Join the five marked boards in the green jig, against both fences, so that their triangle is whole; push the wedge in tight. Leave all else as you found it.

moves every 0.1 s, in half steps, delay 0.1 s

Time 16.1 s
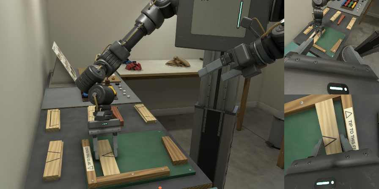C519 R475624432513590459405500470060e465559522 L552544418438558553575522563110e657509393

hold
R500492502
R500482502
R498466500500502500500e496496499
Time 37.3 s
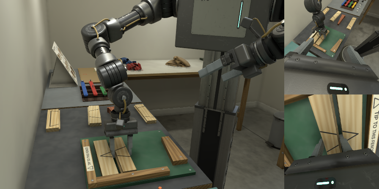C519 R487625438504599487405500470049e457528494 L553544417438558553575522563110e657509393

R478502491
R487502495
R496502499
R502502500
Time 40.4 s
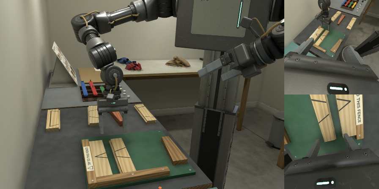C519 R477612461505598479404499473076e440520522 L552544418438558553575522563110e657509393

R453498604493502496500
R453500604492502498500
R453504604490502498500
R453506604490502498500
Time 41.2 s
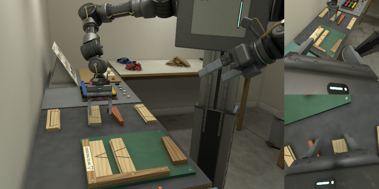C519 R457613504508594467403500476076e438508573 L552544418438558553575522563110e657509393

R455514598490502498500
R459516591492502498500
R470512569494502499500
R481508545496502499500
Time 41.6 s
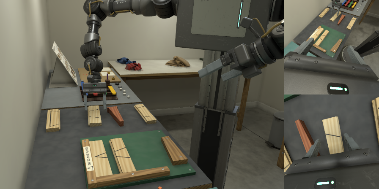C519 R448616524509592462403500477076e441500585 L552544418438558553575522563110e657509393

R491504521
R497502505
hold
hold
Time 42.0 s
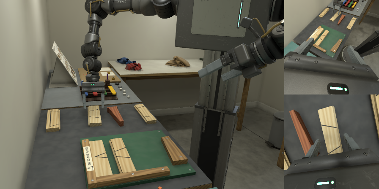C519 R446618530509591460402500478076e442498588 L552544417438558553575522563110e657509393

hold
R502506500
R502512500
R500524500
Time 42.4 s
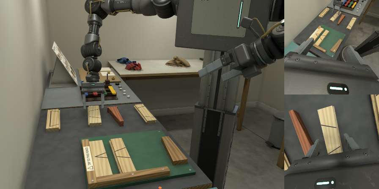C519 R446618530509591460402500478076e442499587 L552544418438558553575522563110e657509393

R500532500
R502536502500498500500
R502532502
R500522502
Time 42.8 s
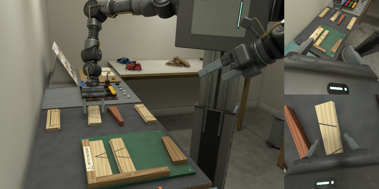C519 R446625530509591460403500477076e441503584 L552544417438558553575522563110e657509393

R500510500
R500504500
hold
hold
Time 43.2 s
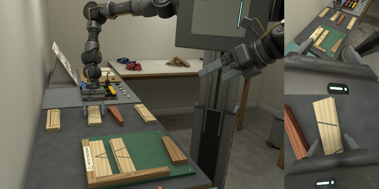C519 R446627530509591460403500477076e441505583 L552544417438558553575522563110e657509393

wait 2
R500498498500500500460
R500498498500500500460
R500500498500500500460
R500500500500500500460
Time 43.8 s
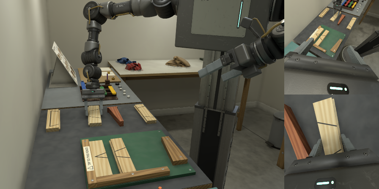C519 R446627530509591460403500477060e441505583 L552544417438558553575522563110e657509393

R500500500500500500490
R500498500500500500490
R500492500500500500490
R500482498
R502466498
R506454493
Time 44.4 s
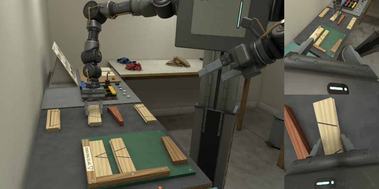C519 R446625530509591460403500477059e441504584 L552544417438558553575522563110e657509393

R518454475
R531462454
R547472431500498500500
R557480414
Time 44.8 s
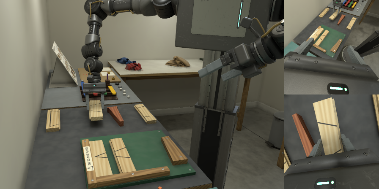C519 R449617525509591460403500477059e442500586 L553544418438558553575522563110e657509393

R562486408
R562488408500498498500e483538441
R565488406500496498500e484542429
R563490404e483542420
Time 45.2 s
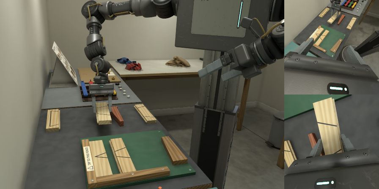C519 R461614507510591461403500476059e439506577 L552544417438558553575522563110e657509393

R567494407500498500500e488544411
R563496406
R563498406498496500500
R565500406
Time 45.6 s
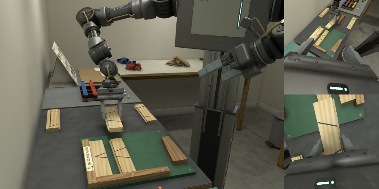C519 R474612488510591461403500475059e436515560 L552544417438558553575522563110e657509393

R565502406500498500500
R565506406500498500500
R563508404
R563508406500498500500
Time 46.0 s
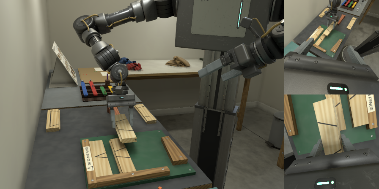C519 R488613468512591461404500473059e439524537 L552544418438558553575522563110e657509393

R561510411500498500500e538522390
R555510420500498500500
R543508440500498500500
R527502461
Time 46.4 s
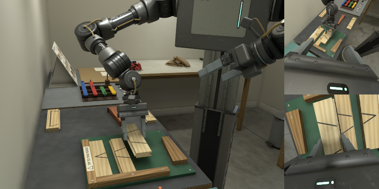C519 R500615450512591461404500471059e446529515 L552544417438558553575522563110e657509393

R512500482
R505500495
R500500500
hold
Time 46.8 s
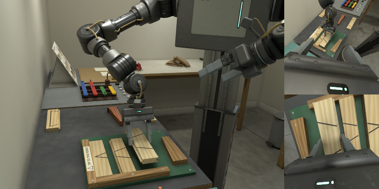C519 R504616444512591461404500471059e449531509 L553544417438558553575522563110e657509393

hold
hold
R500508500
R500516500
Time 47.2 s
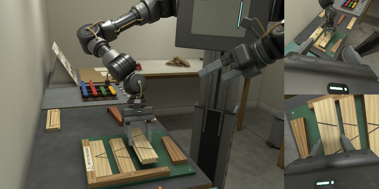C519 R504616444512591461404500471059e449531509 L553544417438558553575522563110e657509393

R500528500500498500500
R496534499
R491532496
R483520492
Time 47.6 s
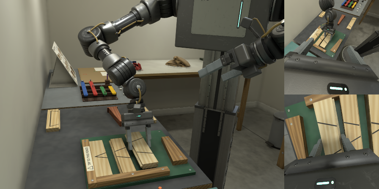C519 R504621444513591461405500470059e450534510 L552544417438558553575522563110e657509393

R476508488
R468502488
R464502486
R466502486
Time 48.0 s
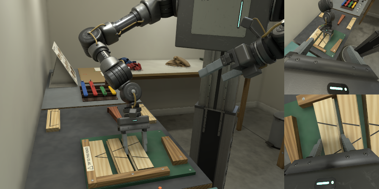C519 R499624442513591461405500470059e450534511 L553544418438558553575522563110e657509393

R476502490
R487502495
R498502498
R504502499500500502500
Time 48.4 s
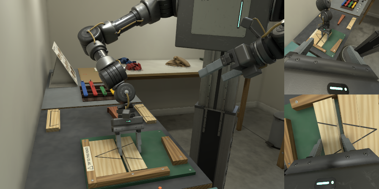C519 R495624440513591461405501470059e450533511 L553544418438558553575522563110e657509393

R513502497
R517502496
R515502495
R511502496
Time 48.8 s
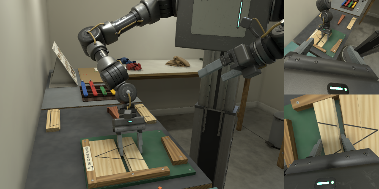C519 R496624439512591461405500470059e450534510 L552544417438558553575522563110e657509393

hold
hold
hold
hold
hold
